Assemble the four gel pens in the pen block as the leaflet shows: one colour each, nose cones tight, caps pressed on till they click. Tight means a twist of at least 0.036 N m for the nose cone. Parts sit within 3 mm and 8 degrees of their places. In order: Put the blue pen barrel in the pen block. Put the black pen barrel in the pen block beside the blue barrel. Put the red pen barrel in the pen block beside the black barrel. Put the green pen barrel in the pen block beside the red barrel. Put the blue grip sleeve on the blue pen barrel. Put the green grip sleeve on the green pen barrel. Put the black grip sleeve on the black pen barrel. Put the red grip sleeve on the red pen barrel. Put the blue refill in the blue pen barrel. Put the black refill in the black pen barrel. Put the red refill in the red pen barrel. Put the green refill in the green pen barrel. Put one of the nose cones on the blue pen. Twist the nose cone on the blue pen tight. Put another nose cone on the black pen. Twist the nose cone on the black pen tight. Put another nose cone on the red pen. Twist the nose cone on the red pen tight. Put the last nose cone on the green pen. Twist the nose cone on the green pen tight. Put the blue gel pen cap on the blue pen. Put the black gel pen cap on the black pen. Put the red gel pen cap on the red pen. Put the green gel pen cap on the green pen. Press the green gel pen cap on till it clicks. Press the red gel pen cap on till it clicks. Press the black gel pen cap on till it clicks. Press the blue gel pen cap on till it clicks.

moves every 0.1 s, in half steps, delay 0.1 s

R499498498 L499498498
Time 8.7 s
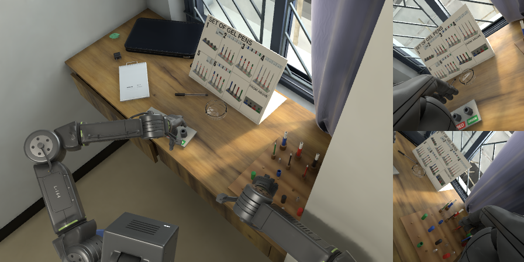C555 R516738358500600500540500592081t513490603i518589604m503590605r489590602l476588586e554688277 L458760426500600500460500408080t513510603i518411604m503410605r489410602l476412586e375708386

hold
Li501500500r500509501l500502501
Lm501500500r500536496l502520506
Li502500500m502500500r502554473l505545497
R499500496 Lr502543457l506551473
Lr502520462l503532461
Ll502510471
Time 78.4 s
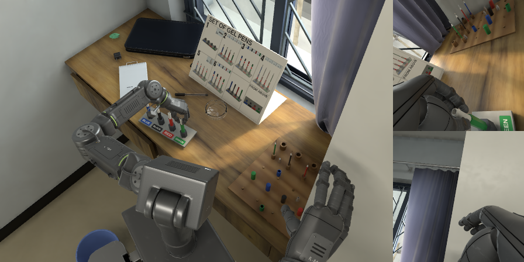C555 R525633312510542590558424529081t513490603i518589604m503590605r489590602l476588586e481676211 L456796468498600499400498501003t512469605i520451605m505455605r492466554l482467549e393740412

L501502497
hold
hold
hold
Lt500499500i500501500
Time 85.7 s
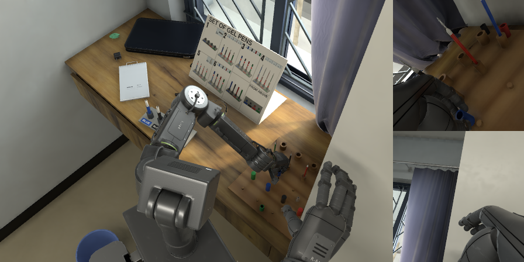C555 R526633312510542590558424529081t513490603i518589604m503590605r489590602l476588586e481676211 L546815418500600500417500444009t513471605i520449606m505449605r492466555l482467549e470731437

L497482499
L496464499
L482444509
L461432521500498500500e447460517
L432434540500496500500e414458521
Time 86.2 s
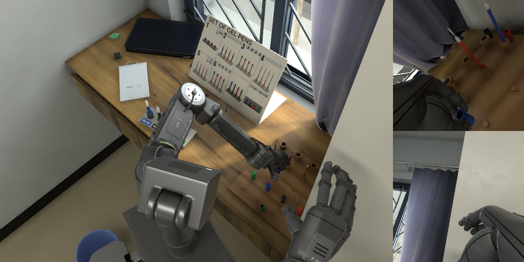C555 R526633312510542590558424529081t513490603i518589604m503590605r489590602l476588586e481676211 L544807420500600500417500444009t512471605i520449606m505449605r492466554l482467549e466728439

L408442553500494500500e388458520
L391456563500492500500
L384464566500490500500
L380468569500490500500
L380468569500490500500
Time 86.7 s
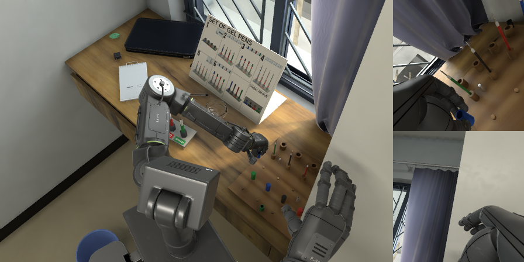C555 R526633312510542590558424529081t513490603i518589604m503590605r489590602l476588586e481676211 L523798432500600501420501439009t512471605i520449606m505449605r492466554l482467549e439722441

L382470568500490500500
L382470568500490500500
L382470568501490502500
L382470568501490502500
L382470568501490502500
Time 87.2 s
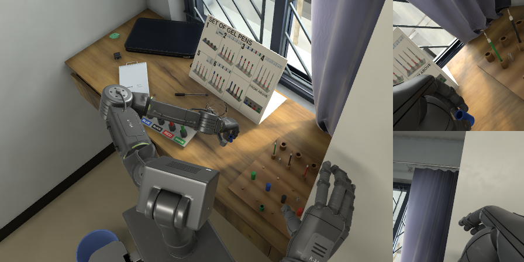C555 R525633312510542590558424529081t513490603i518589604m503590605r489590602l476588586e481676211 L498791447500600500425501434009t512471605i520449606m505449605r492466554l482467549e409722430

L382472568500490500500
L382472568500490500500e413500425
L383470570500490500500e425496429
L383470570501490502500e438492435
L382470568501488502500e449488442
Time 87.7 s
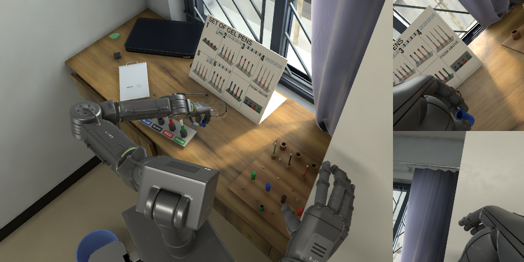C555 R525633312510542590558424529081t513490603i518589604m503590605r489590602l476588586e481676211 L473785462501600500430500429009t512471605i520449606m505449605r492466554l482467549e391721415

L383470570501488502500e457490447
L385470570500490500500
L385470570500490500500
L385470570501490502500
L382470568501490502500e485500478
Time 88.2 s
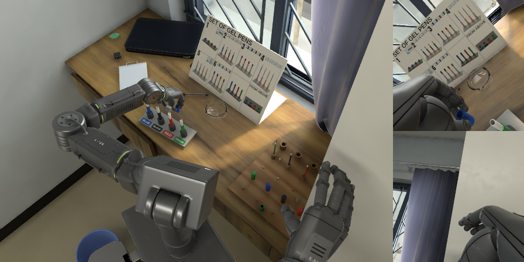C555 R525633312510542590558424529081t513490603i518589604m503590605r489590602l476588586e481676211 L449779477501600500436500424009t512471605i520449606m505449605r492466554l482467549e384718406

L384470568501490502500e489510483
L386474567503490501500e494516489
L392484565503492501500
L407504555501494502500
L428522543
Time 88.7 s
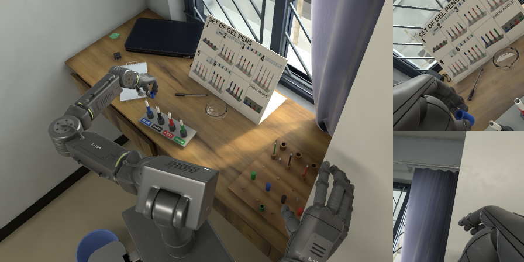C555 R525633312510542590558424529081t513490603i518589604m503590605r489590602l476588586e481676211 L425775491500600500440500420009t512471605i520449606m505449605r492466554l482467549e383721405

L458534526
L481536513
L495526504
hold
hold
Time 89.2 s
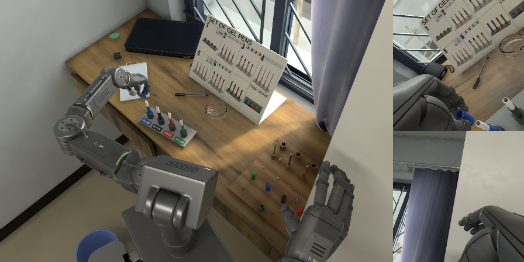C555 R525633312510542590558424529081t513490603i518589604m503590605r489590602l476588586e481676211 L419781494500600500441500419009t512471605i520449606m505449605r492466554l482467549e385724407

hold
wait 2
L503498497
L508498497
hold
hold
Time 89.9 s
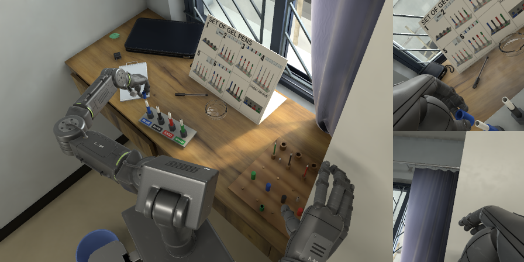C555 R525633312510542590558424529081t513490603i518589604m503590605r489590602l476588586e481676211 L420782494500600500441500419009t512471605i520449606m505449605r492466554l482467549e385724407

hold
hold
L499508496502500495500
L499518496504500492500
L498524494504500492500
L499524496
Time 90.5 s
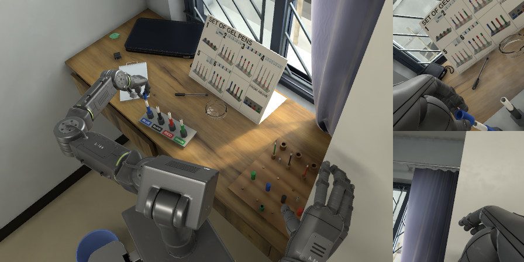C555 R525633312510542590558424529081t513490603i518589604m503590605r489590602l476588586e481676211 L420784494503600501441503419009t512471605i520449606m505449605r492466554l482467549e384726406

L501522497501500497500
L502520499
hold
hold
hold
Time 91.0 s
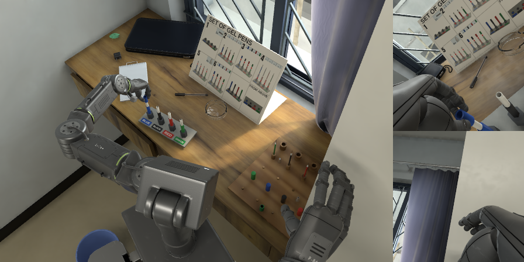C555 R525633312510542590558424529081t513490603i518589604m503590605r489590602l476588586e481676211 L420788494504600502441504419009t512471605i520449606m505449605r492466554l482467549e385727406

hold
L501516497
L502532499
L502542499
L502538499
L501524497
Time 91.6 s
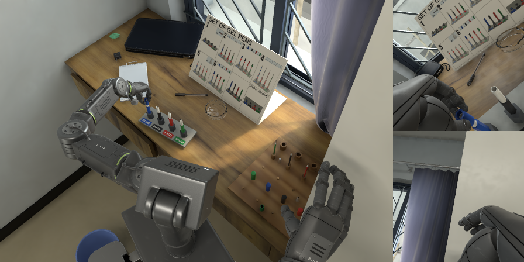C555 R525633312510542590558424529081t513490603i518589604m503590605r489590602l476588586e481676211 L419793494504600502441504419009t512471605i520449606m505449605r492466554l482467549e385729407

hold
hold
hold
L502500499
hold
Lt500498500i500501500m500501500
